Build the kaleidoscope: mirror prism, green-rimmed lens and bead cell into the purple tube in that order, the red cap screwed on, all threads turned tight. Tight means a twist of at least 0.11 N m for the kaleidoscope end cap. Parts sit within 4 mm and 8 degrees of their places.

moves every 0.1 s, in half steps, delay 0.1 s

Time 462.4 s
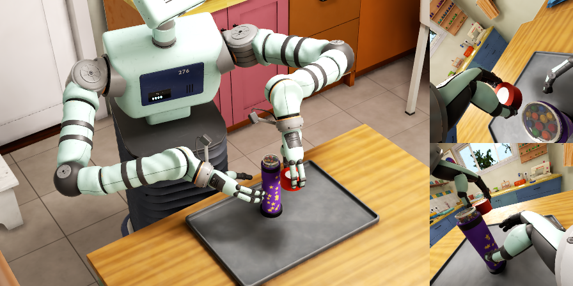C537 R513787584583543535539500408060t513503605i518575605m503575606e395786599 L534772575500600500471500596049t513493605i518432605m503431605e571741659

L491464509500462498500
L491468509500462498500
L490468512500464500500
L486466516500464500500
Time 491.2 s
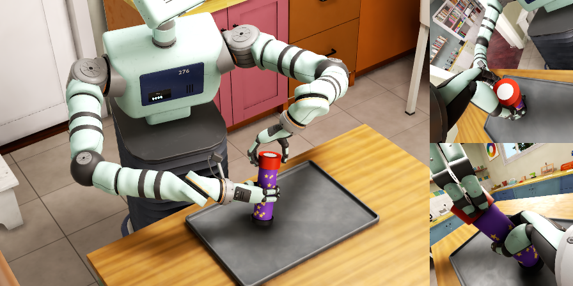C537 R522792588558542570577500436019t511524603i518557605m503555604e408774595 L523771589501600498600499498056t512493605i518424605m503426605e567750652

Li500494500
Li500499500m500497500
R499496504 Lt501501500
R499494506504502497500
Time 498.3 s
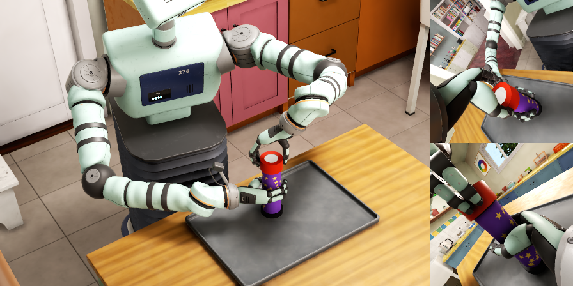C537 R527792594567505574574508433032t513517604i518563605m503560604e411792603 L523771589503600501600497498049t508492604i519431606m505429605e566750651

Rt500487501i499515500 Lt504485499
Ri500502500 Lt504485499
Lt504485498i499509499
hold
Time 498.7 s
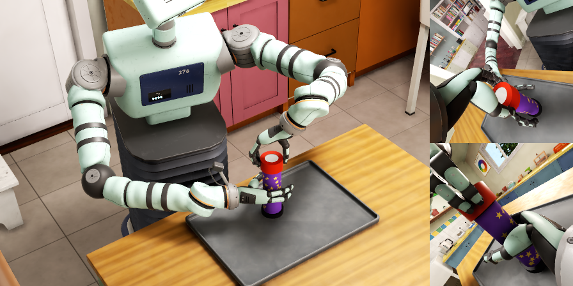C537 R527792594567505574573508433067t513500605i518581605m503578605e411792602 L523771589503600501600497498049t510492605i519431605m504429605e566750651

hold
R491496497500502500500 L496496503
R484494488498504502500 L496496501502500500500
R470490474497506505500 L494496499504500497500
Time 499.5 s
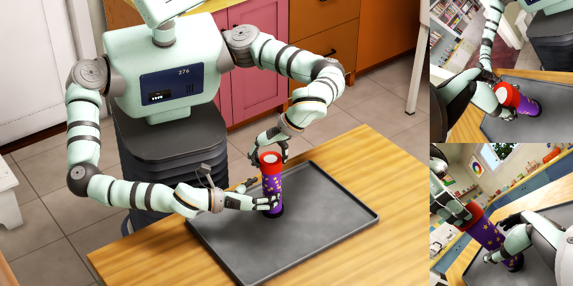C537 R518790583573513567567508426066t513500605i518579605m503578605e403787599 L522771588505600504600495498049t512492604i518431605m504430605e564749649

R462480465491510509500 L493498497
R474484478493506509500
R486490488495504507500 Lt502484499m500505499
R493494495 L500500502
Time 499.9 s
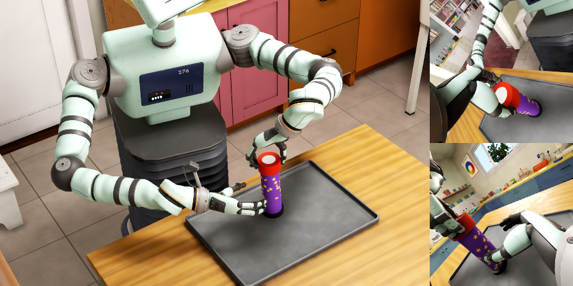C537 R511787576576521561561508421066t513500605i518579605m503578605e395779596 L522771587507600505600494498049t512492604i518431605m504430605e562748648

hold
hold
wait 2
R501496504
hold
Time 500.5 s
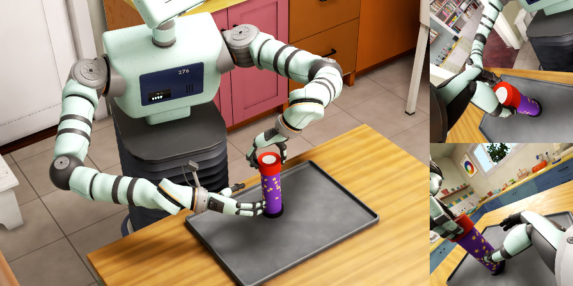C537 R510787575576522561561508421066t513500605i518579605m503578605e394778596 L522771587507600505600494498049t513492604i518431605m504430605e562748648

hold
R500496502
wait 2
L503500506498500502500
L507500509497500505500
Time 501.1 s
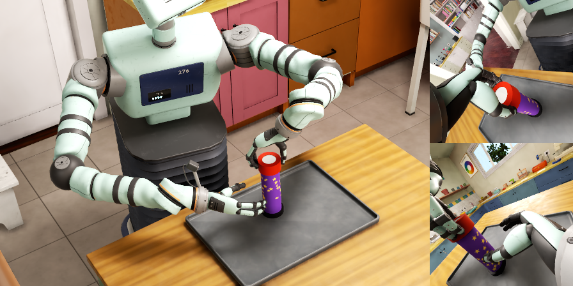C537 R511787575576522561561508421066t513500605i518579605m503578605e395778596 L522771587507600505600494498049t513492604i518431605m504430605e562748648

L510500511495500507500
L508500511495500507500
L503500508
L501500504
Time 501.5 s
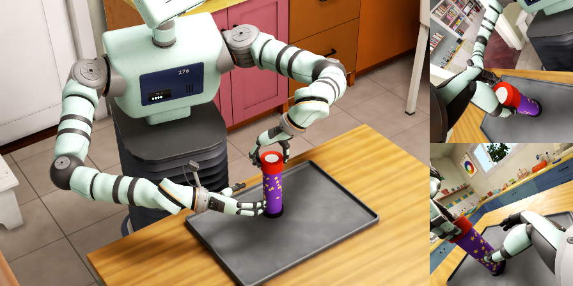C537 R511787575576522561561508421066t513500605i518579605m503578605e395778596 L523771589502600502600498498049t513492604i518431605m504430605e565750650

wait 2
Lt501488500i499507500m500503500
Lt500496500i500502500m500501500
Lt500501500i500499500m500499500
Lt500501500i500499500m500499500
Lt500502500i500498500m500498500
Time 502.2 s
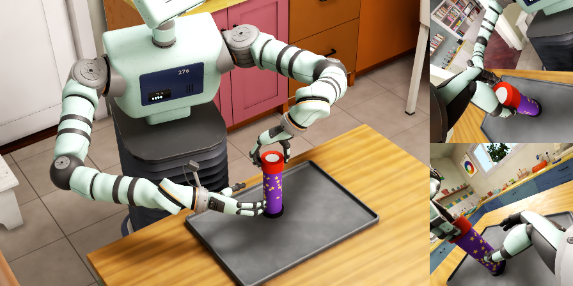C537 R511787575576522561561508421066t513500605i518579605m503578605e395778596 L524771589502600502600498498051t513493605i518430605m504429605e565750651

Lt500502500i500498500m500498500
Lt500505500i500493500m500494500
Lt500509500i500490500m500491500
Lt500507500
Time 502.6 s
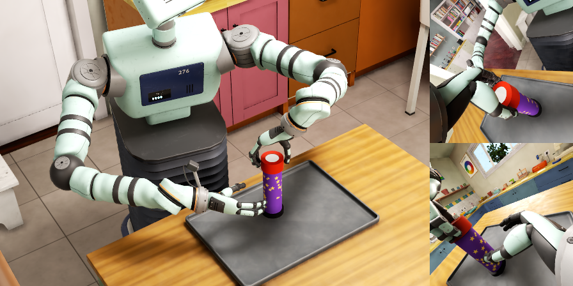C537 R511787575576522561561508421066t513500605i518579605m503578605e395778596 L524771589502600502600498498060t513497605i518425606m503425605e566750651

hold
L498496502498498500500
L498490502498496500500
L498482502500494500500
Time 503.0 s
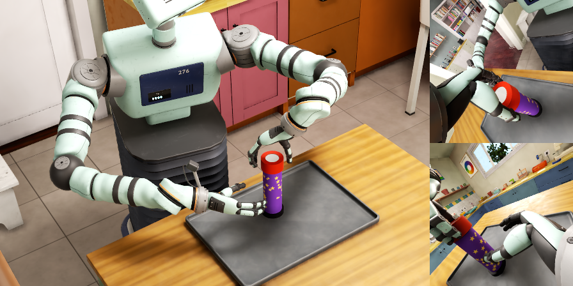C537 R511787575576522561561508421066t513500605i518579605m503578605e395778596 L524771589502600501600498499072t513503605i518419605m503419605e566750651

L498468502500488500500
L501456504500482500500
L508446513500476500500
L516442526500472500500
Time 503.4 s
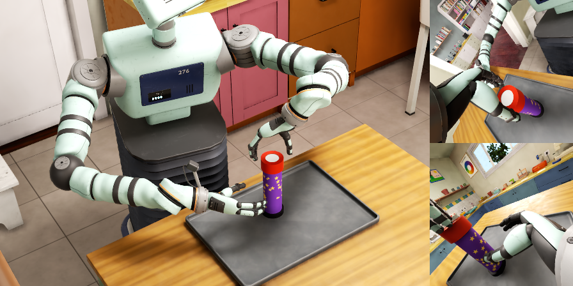C537 R511787575576522561561508421066t513500605i518579605m503578605e395778596 L524764589502600502600498510072t513503605i518419605m503419605e566747652

L529450542500472500500
L538464553500476500500
L538474549500480500500
L530480538500484500500
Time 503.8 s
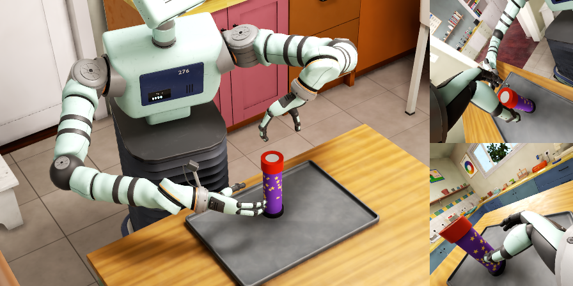C537 R511787576576522561561508421066t513500605i518579605m503578605e395778596 L531755598501600502596498529072t513503605i518419605m503419605e574741662

L518486526502490500500
L509490517502496500500
L503494508500498500500
hold
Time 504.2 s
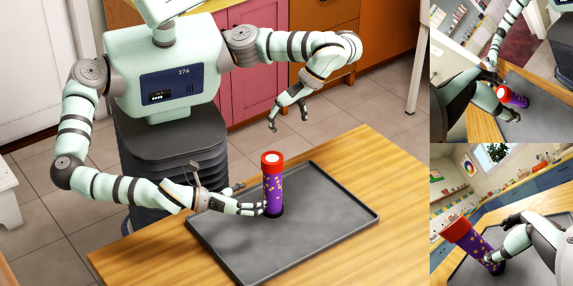C537 R511787575576522561561508421066t513500605i518579605m503578605e395778596 L535752603501600502594498535072t513503605i518419605m503419605e578740670

hold
hold
hold
hold
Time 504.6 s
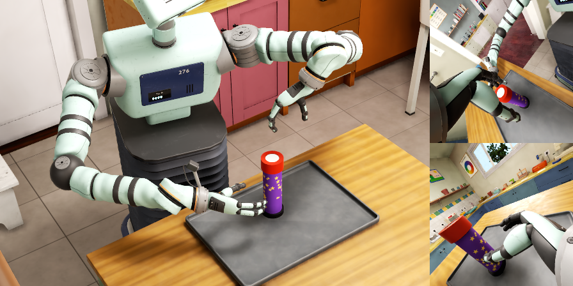C537 R511787575576522561561508421066t513500605i518579605m503578605e395778596 L535752603501600502593498536072t513503605i518419605m503419605e578740670

hold
hold
hold
